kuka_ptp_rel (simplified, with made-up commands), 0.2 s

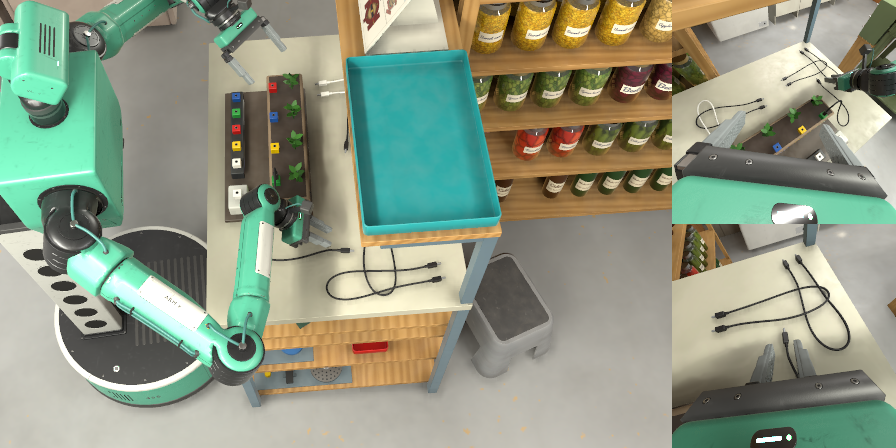R joints 69 41 -89 121 -155 89 93, 592 -170 81, 69 -15 -71, -20 -98 1, 29. L joints 53 55 -28 135 -103 82 18, 504 193 316, 54 -50 -68, -72 -69 -6, 110. Torso joints 608. Base. Camera 512 -987 1649, 6 47 -88, 99 -15 -1

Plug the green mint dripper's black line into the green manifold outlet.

R: PTP_REL {A1 -0.72, A2 -0.09, A3 -0.38, A4 -1.02, A5 -0.91, A6 -1.04, A7 0.05}
